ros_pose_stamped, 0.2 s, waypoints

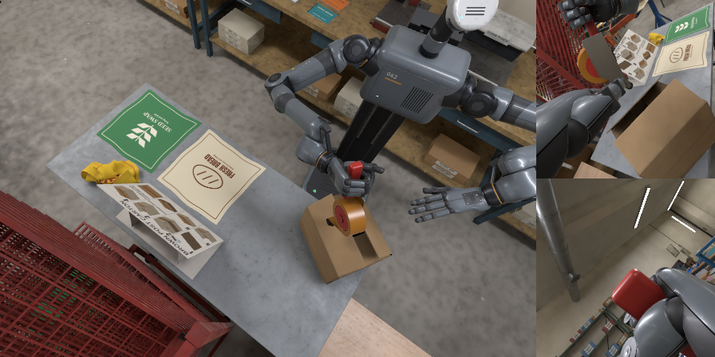R 582 -2 582, -23 96 18, 95 18 27, 10, tips 19 7 123, 24 35 76, 6 32 75, -12 28 71. L 478 224 421, 5 -7 -100, -56 83 -9, 26, tips 58 -103 73, 33 -138 103, 6 -153 101, -22 -145 97. Base. Camera 1022 -149 1299, -40 -13 -91, -45 89 7
right_pose: {position: {x: 0.5818, y: -0.0017, z: 0.5825}, orientation: {x: -0.323, y: -0.554, z: -0.554, w: 0.531}}
right_gripper: {position: 0.0104}
right_thumb: {thumb_x: 0.0186, thumb_y: 0.0066, thumb_z: 0.1229}
right_index: {index_x: 0.0237, index_y: 0.0345, index_z: 0.0760}
right_middle: {middle_x: 0.0056, middle_y: 0.0324, middle_z: 0.0748}
right_ring: {ring_x: -0.0119, ring_y: 0.0275, ring_z: 0.0715}
left_pose: {position: {x: 0.4776, y: 0.2245, z: 0.4209}, orientation: {x: -0.292, y: 0.956, z: -0.042, w: 0.014}}
left_gripper: {position: 0.0258}
left_thumb: {thumb_x: 0.0583, thumb_y: -0.1030, thumb_z: 0.0735}
left_index: {index_x: 0.0327, index_y: -0.1377, index_z: 0.1026}
left_middle: {middle_x: 0.0056, middle_y: -0.1528, middle_z: 0.1014}
left_ring: {ring_x: -0.0219, ring_y: -0.1446, ring_z: 0.0967}
base: {forward: 0.0000, left: 0.0000, turn_left: 0.000}

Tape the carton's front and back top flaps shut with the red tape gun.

right_pose: {position: {x: 0.6083, y: 0.0414, z: 0.5826}, orientation: {x: -0.350, y: -0.558, z: -0.539, w: 0.526}}
right_gripper: {position: 0.0114}
right_thumb: {thumb_x: 0.0187, thumb_y: 0.0064, thumb_z: 0.1229}
right_index: {index_x: 0.0236, index_y: 0.0344, index_z: 0.0719}
right_middle: {middle_x: 0.0056, middle_y: 0.0338, middle_z: 0.0720}
right_ring: {ring_x: -0.0117, ring_y: 0.0287, ring_z: 0.0694}
left_pose: {position: {x: 0.4803, y: 0.2140, z: 0.4108}, orientation: {x: -0.295, y: 0.954, z: -0.048, w: 0.020}}
left_gripper: {position: 0.0268}
left_index: {index_x: 0.0338, index_y: -0.1423, index_z: 0.0969}
left_middle: {middle_x: 0.0056, middle_y: -0.1532, middle_z: 0.1010}
left_ring: {ring_x: -0.0221, ring_y: -0.1448, ring_z: 0.0965}
